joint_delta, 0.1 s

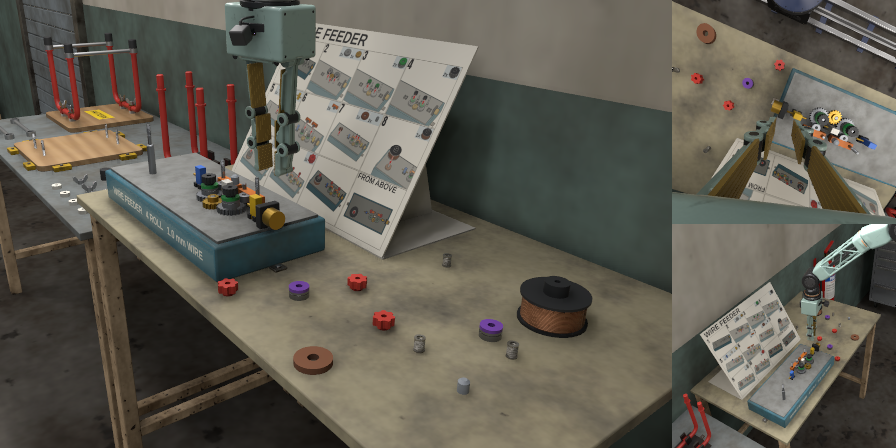R joints -15 43 90 1 47 1, 855 224 1005, 0 1 -100, -24 97 1, 33. Torso joints 157. Base. Camera 309 -643 1308, 57 73 -38, 79 -61 1

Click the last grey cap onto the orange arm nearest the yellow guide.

R534499523493484492500 B500500500
